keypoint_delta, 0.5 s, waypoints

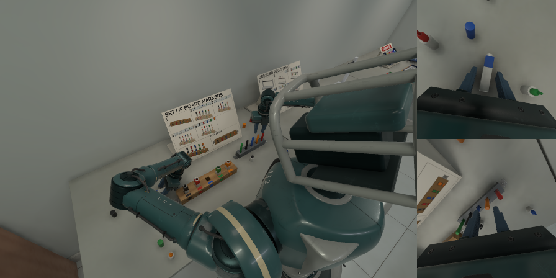R 274 685 747, 0 100 0, 100 0 8, 30. L -220 791 450, -53 82 -20, -36 0 93, 42. Base. Camera 811, 0 71 71, 100 0 0

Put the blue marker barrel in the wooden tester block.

R500500500 L459456484569535526569535526 B500500500
